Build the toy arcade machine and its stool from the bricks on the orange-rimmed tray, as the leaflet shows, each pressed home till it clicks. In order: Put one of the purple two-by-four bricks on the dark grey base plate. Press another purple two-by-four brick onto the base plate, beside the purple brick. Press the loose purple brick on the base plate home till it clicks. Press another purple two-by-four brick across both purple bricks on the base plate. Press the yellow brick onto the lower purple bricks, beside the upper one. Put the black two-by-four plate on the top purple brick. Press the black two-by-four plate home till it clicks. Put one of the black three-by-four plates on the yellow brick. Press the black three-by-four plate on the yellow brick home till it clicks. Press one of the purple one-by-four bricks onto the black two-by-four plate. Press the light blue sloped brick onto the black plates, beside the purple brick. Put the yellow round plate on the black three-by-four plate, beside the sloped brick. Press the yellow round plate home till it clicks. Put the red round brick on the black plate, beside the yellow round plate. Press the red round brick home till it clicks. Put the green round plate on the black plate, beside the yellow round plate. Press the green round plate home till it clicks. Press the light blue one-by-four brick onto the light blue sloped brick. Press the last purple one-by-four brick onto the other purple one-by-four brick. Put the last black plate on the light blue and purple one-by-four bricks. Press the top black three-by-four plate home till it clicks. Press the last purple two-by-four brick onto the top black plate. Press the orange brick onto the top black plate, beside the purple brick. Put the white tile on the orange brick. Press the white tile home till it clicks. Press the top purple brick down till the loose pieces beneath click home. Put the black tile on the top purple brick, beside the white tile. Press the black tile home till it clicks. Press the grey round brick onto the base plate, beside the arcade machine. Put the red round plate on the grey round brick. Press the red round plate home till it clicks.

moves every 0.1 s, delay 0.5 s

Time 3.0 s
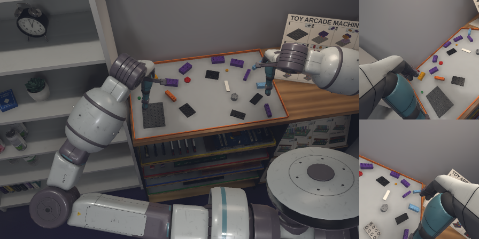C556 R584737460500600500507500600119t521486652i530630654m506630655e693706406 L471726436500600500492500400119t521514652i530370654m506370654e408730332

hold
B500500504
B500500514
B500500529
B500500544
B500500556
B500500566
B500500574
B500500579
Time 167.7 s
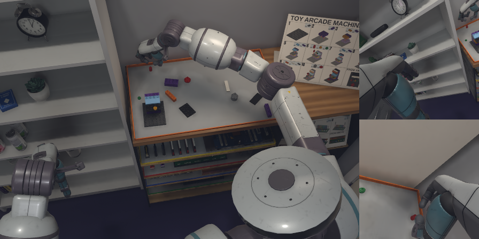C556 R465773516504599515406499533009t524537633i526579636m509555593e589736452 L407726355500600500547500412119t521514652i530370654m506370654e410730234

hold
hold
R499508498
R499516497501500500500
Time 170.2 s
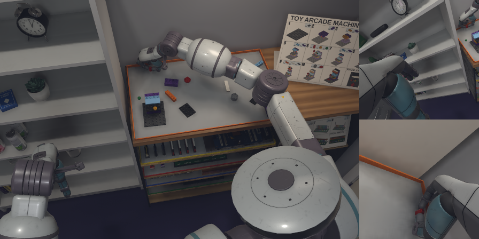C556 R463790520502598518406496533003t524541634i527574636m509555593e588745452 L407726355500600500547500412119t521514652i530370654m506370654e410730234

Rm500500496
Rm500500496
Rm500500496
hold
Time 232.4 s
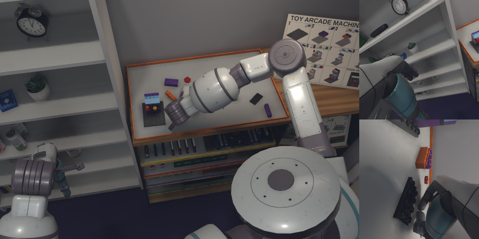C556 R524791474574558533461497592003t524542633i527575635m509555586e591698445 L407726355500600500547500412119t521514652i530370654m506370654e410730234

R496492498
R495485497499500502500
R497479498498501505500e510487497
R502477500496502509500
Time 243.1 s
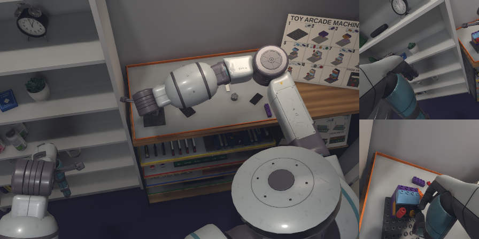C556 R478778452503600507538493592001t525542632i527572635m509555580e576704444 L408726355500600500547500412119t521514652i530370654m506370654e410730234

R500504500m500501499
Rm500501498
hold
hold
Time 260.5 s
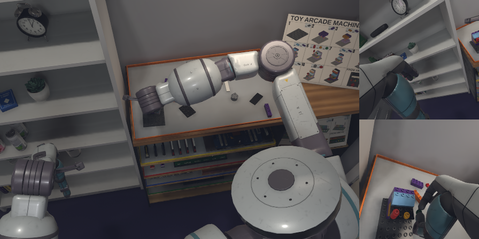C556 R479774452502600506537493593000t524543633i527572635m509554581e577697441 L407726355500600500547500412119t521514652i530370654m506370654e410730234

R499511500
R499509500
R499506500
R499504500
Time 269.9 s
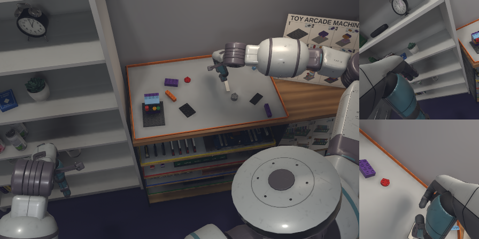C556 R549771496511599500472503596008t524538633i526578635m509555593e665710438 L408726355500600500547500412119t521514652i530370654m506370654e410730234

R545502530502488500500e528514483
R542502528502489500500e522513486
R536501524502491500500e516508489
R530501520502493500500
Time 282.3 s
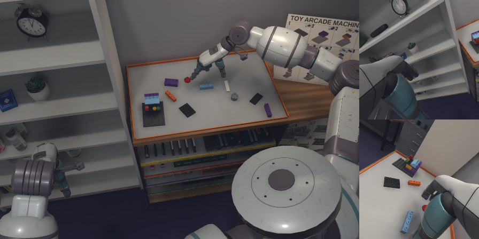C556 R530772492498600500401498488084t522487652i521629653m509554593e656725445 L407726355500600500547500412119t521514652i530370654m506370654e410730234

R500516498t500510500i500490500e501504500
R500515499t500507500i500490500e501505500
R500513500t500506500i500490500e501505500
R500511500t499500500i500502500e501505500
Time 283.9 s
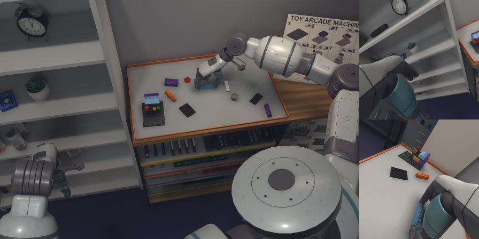C556 R530787491498600500401498485042t521516653i521601654m509554592e656730446 L407726355500600500547500412119t521514652i530370654m506370654e410730234

Rt502528495i504473495m500500497
Rt502531494i504470494
Rt503532493i504468493m500500496
Rm500500496
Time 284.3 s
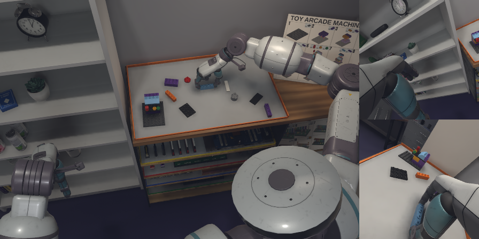C556 R530787491498600500401498485036t521519653i521597655m509554590e656730446 L407726355500600500547500412119t521514652i530370654m506370654e410730234

Rm500500496
Rm500500496
hold
R500495500m500501497
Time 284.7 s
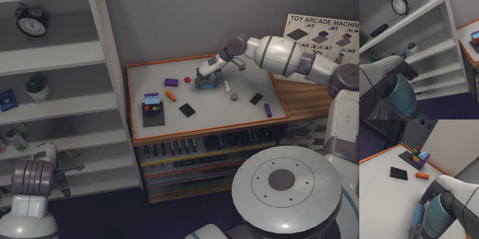C556 R530787491498600500401498485035t521519653i521597655m509554587e656730446 L407726355500600500547500412119t521514652i530370654m506370654e410730234

R500488500
R493480497
R481478491m500501498e489490503
R467479484e478485506
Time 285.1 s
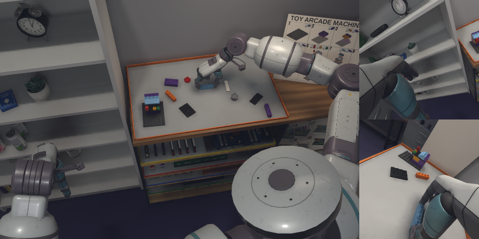C556 R530787491498600500401498485035t522520653i521597655m509554582e656730446 L407726355500600500547500412119t521514652i530370654m506370654e410730234

R458481480500501500500e473486507
R452482478e467487508
R451484477e466488507
R451484477500501500500e464486506
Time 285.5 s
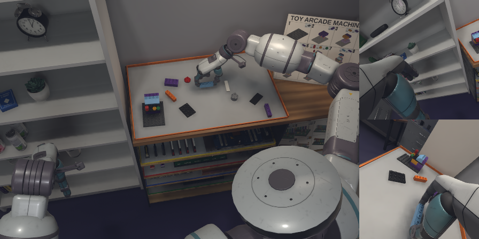C556 R527780490497600500401497485036t522520653i521597655m509555579e654728446 L408725355500600500547500412119t521514652i530370654m506370654e410730234

R451484477e462486505
R452486476500501501500e462486504
R451486476e462486502
R453487478500501501500e462488501
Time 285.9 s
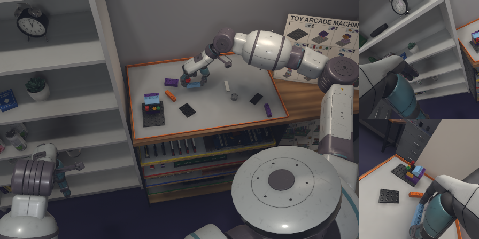C556 R509773482498600500401498486036t522520653i521597655m509556578e641723450 L407726355500600500547500412119t521514652i530370654m506370654e410730234

R456489479e461489500
R461491482
R468495484501501500500
R476499488
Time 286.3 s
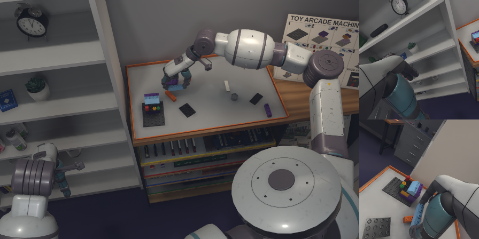C556 R489767473497600499401497487036t522520653i521597655m509556578e626716451 L407726355500600500547500412119t521514652i530370654m506370654e410730234

R484503492
R491504497500500501500
R497503499
hold
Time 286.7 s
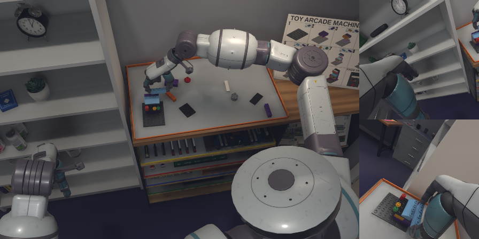C556 R473764465498600499401498488036t522520653i521597655m509556578e611713452 L407726355500600500547500412119t521514652i530370654m506370654e410730234

Rt501531493
hold
R500501500
R500504501e500499500
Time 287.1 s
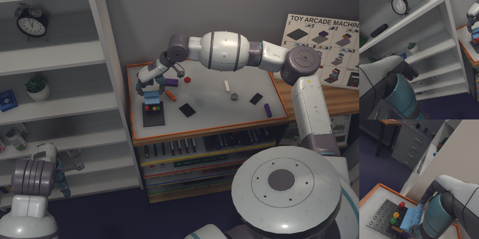C556 R469765463498600500401498489036t522520653i521597655m509556578e607713452 L407726355500600500547500412119t521514652i530370654m506370654e410730234

R501507501e500500500
R500507501
R501508500
R499502500
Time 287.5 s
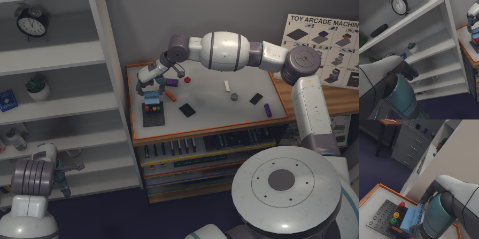C556 R469765463497600500401497489036t521520653i521597655m509556578e608713452 L407726355500600500547500412119t521514652i530370654m506370654e410730234

R500502500
R500502500
R500502500
R500502501
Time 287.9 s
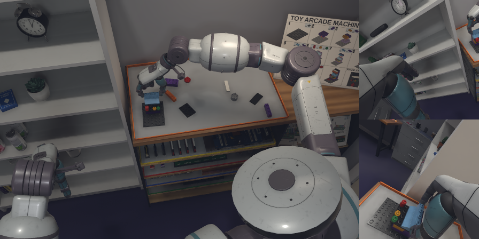C556 R469767463497600500401497489036t521520653i521597655m509556578e608714452 L407726355500600500547500412119t521514652i530370654m506370654e410730234

hold
hold
R499501500
R499501499
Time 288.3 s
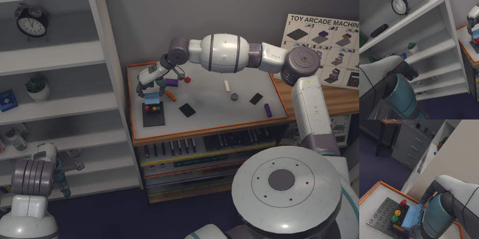C556 R469768463497600500401497489036t520520653i521597655m509556578e608714452 L407726355500600500547500412119t521514652i530370654m506370654e410730234

hold
R501502499
hold
R502502500
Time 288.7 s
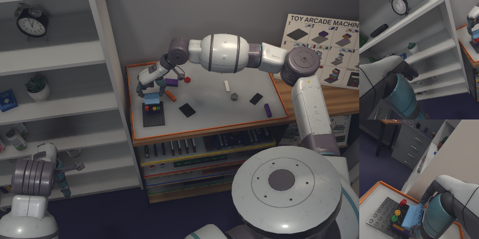C556 R469768464497600500401497489036t520520653i521597655m509556578e608715452 L408726355500600500547500412119t521514652i530370654m506370654e410730234

R501502501
R501502502
R500501502
R500502501
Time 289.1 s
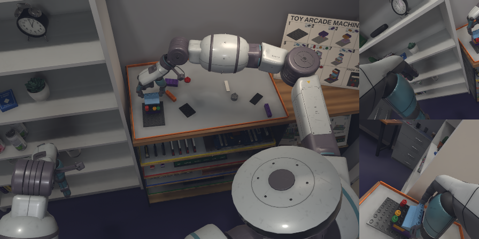C556 R469768463497600500401497489036t520520653i521597655m509556578e608715452 L407726355500600500547500412119t521514652i530370654m506370654e410730234

hold
R500505500
R500509500
R500512500
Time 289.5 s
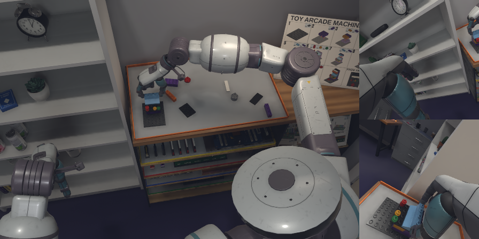C556 R469769463497600500401497489036t520520653i521597655m509556578e608715452 L407726355500600500547500412119t521514652i530370654m506370654e410730234

R500514501t504531493
R500512501
R500511501
R500506501e499498500
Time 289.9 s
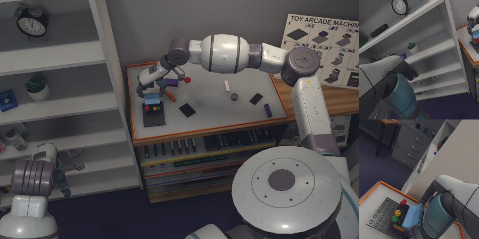C556 R469769463497600500401497489036t520520653i521597655m509556578e608715452 L408725355500600500547500412119t521514652i530370654m506370654e410730234

R500501501
R500500501
hold
hold
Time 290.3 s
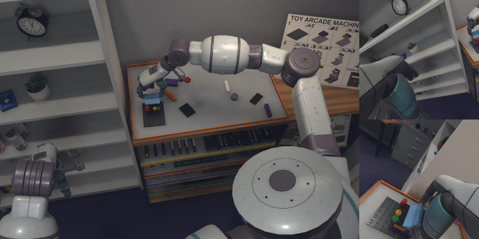C556 R469770463497600500401497489036t520520653i521597655m509556578e608716452 L408725355500600500547500412119t521514652i530370654m506370654e410730234

Rt501524496i503476496
Rt500508499i501492499
Rt500499500i500501500
hold
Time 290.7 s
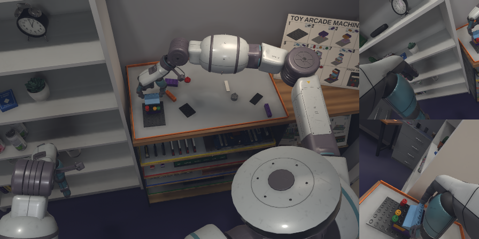C556 R469769463497600500401497488036t521520653i521597655m509556578e608715452 L407726355500600500547500412119t521514652i530370654m506370654e410730234

Rt500499500
Ri501500500
Rt500497500i500502500
Rt500493500i500506500m500499504
Ri500506500m500498508
Rt500497500i500503500m500499511
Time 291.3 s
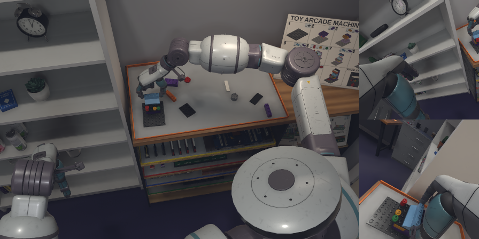C556 R469769463497600500401497489040t521517653i521599655m509556578e608715452 L407726355500600500547500412119t521514652i530370654m506370654e410730234

R500498499i500499500m500499509
R500491500t500501500m500501506
R502484500m500500504
R515482500
R531486499t500503500i500498500m500500501e531492499
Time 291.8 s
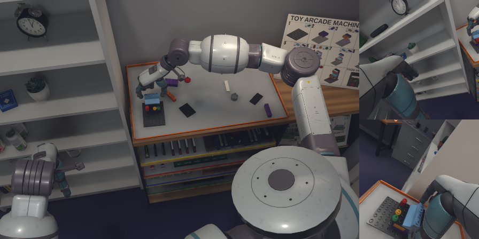C556 R469770463497600500401497489048t521511653i521605655m509554586e608715452 L407726355500600500547500412119t521514652i530370654m506370654e410730234

R546492500t500506500i500495500e545496499
R554497500t500509500i500492500e553498497
R557501499t500511500i500490500e555504496
R557503499t501511500i501489500e555508494
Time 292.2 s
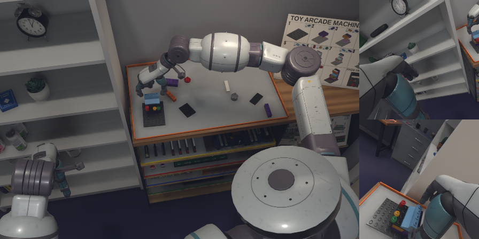C556 R471765463497600500401497489046t521512653i521604655m509554593e610713452 L407726355500600500547500412119t521514652i530370654m506370654e410730234

R557502499t500509500i501489500e555507491
R557503499t500509500i501489500e553507489
R557502499499499500500t500508500i501495500e553507486
R557503499t501508500i501495500
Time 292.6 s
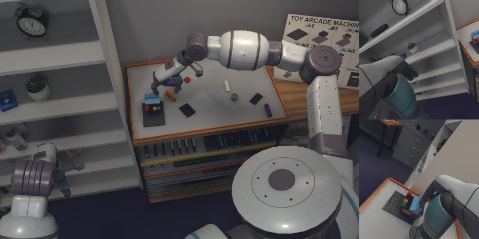C556 R491763463497600501401497489034t521521653i521596655m509554593e630712450 L408726355500600500547500412119t521514652i530370654m506370654e410730234

R557504499t500502500i500496500
R557503500t500503500i500496500
R557503500t501505499i501493499m500500499e549511477
R557503499t500499500i500499500m500500501e547510475
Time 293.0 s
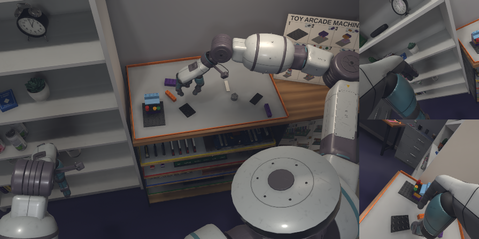C556 R513763462496600501401496488016t521532653i523583655m509554593e652715445 L407725355500600501547500412119t521514652i530370654m506370654e410730234

R557503499t500501500i500498500m500500501e546512473
R557503499t500499501i500502501e545514471
R557504500e542514470
R557503499e540513468
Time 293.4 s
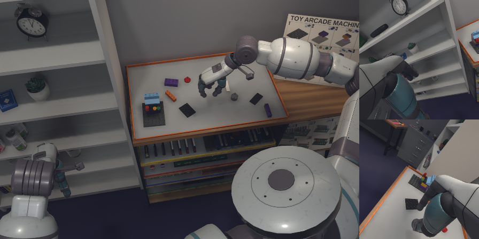C556 R536765461496600500401496488009t521537653i523579655m509554592e672721437 L407726355500600500547500412119t521514652i530370654m506370654e410730234

R557504500e538514467
R557504499499499499500e535513466
R554505500
R549505500
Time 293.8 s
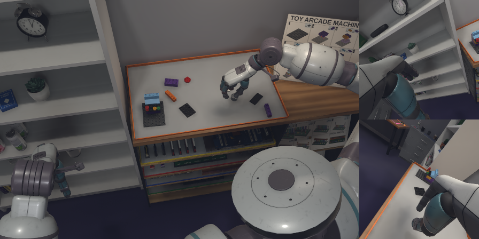C556 R559766460496600501401496488009t522537653i524579655m509554593e690726424 L407726355500600500547500412119t521514652i530370654m506370654e410730234

R542507500
R533508500
R522508500
R514508500
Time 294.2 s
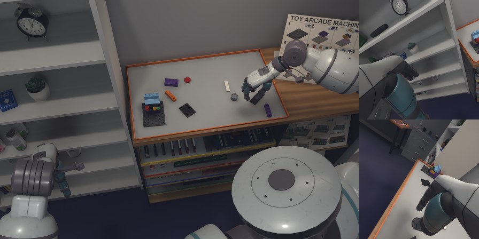C556 R581767459496600500401496487009t522537654i524579655m509554593e705732410 L408726355500600500547500412119t521514652i530370654m506370654e410730234

hold
R502503500500500500500
hold
R500500500
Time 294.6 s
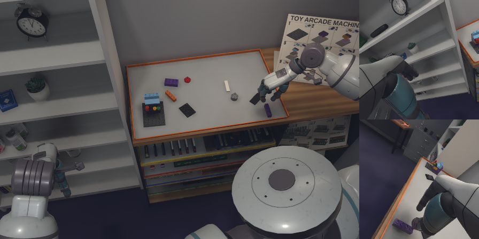C556 R595770459496600500401496487009t522537654i524579655m509554593e712735401 L408726355500600500547500412119t521514652i530370654m506370654e410730234

hold
R500504500
R500513498
R501521496500499500500
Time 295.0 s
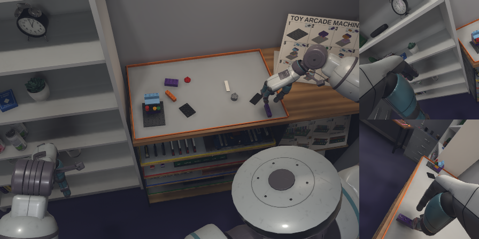C556 R597772459496600500401496487009t522537654i524579655m509554593e713736399 L407726355500600500547500412119t521514652i530370654m506370654e410730234

R501525496
R500524498
R500521499
R500516500
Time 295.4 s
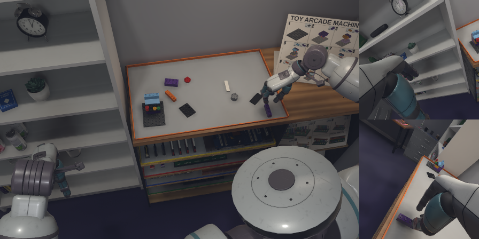C556 R597774459496600500401496487009t522537654i524579655m509554593e713736399 L407726355500600500547500412119t521514652i530370654m506370654e410730234

R500511500501500500500
R500506500
hold
hold
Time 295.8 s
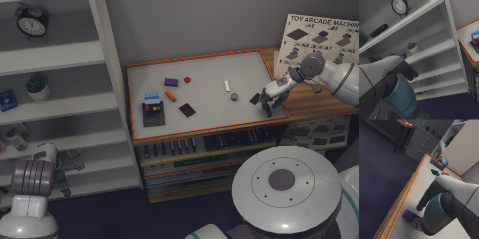C556 R597783458496600500401496486009t522537654i524579655m509554593e714737398 L407726355500600500547500412119t521514652i530370654m506370654e410730234

R500500500t500503500i500497500
Rt499506500i500493500
Rt500506500
Rt500506500i501493500
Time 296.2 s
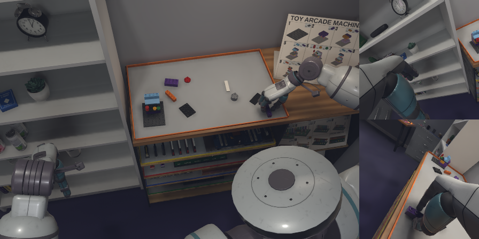C556 R597786458496600500401496486009t522537654i524579655m509554593e714737398 L407726355500600500547500412119t521514652i530370654m506370654e410730234

Rt501503499i501496499m500500499
Rt500506498i501493497m500500497
Rt501509497i502490496m500499496
Rt501510497i502490497m500499496
Rt501511497m500500496
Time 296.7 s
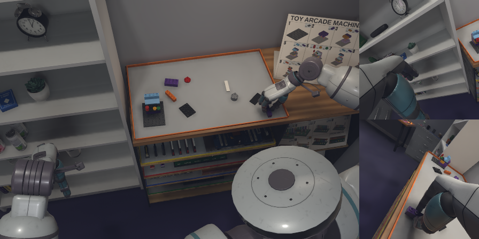C556 R597786458496600501401496486003t521541654i524574656m509554593e714737398 L407726355500600500547500412119t521514652i530370654m506370654e410730234

Ri501490497m500500496
Rt502510497m500500496
hold
Rm500500496
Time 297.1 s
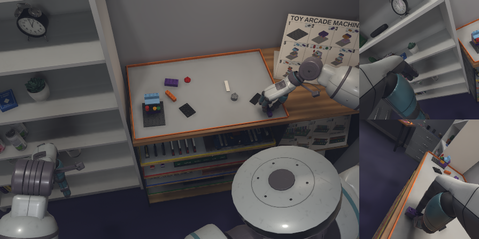C556 R597786458496600501401496486001t521542653i524573655m509554590e714737398 L407726355500600500547500412119t521514652i530370654m506370654e410730234

hold
R500495500m500500496
R499487500
R491480501500498500500m500501498
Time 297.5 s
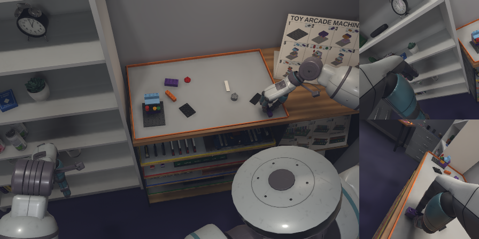C556 R597786458496600501401496486001t521542653i524573655m509554585e714737398 L407726355500600500547500412119t521514652i530370654m506370654e410730234

R476478503500495500500
R460483505500492500500m500502499
R449491506500491499500e464485544 Le501500500
R443498506500490499500
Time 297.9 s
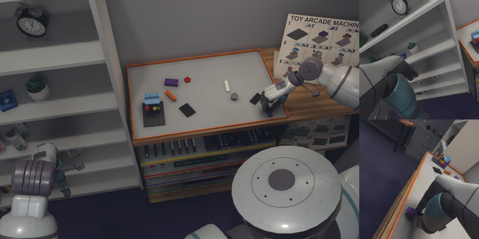C556 R597785458496600501401496486001t521542653i524573655m509554581e714737398 L407726355500600500547500412119t521514652i530370654m506370654e410730234

R441500507500489500500
R442503506500488500500
R447505506500490501500
R451505505501491501500e457492531
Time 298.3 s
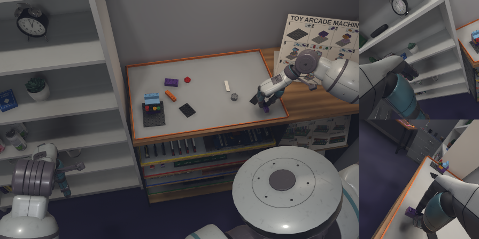C556 R586777459496600500402496479001t521542653i524573655m509555579e705734410 L408725355500600500547500412119t521514652i530370654m506370654e410730234

R456505505501491501500e459494527
R460505504501492500500e462494523
R464507504500493500500e464497520
R468505504500494501500
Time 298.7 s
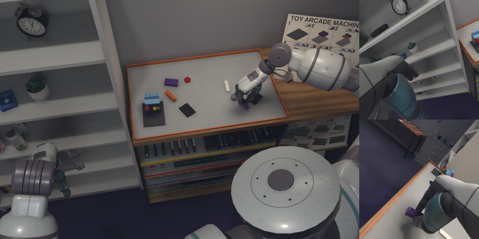C556 R563778462497600499407497464002t521542653i524573655m509556579e686729428 L407726355500600500547500412119t521514652i530370654m506370654e411729233

R474507503500495501500
R480509502
R487510501501498500500
R493510500
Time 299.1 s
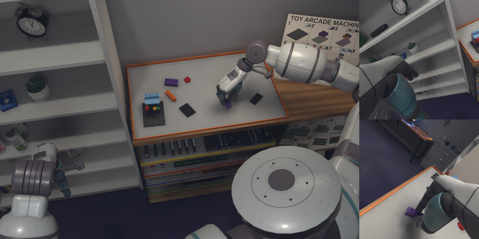C556 R546780464497600499412497453002t521542653i524573655m509556579e670726438 L407726355500600500547500412119t521514652i530370654m506370654e410730234

R498509500
R499505501500500501500
R500502500
hold
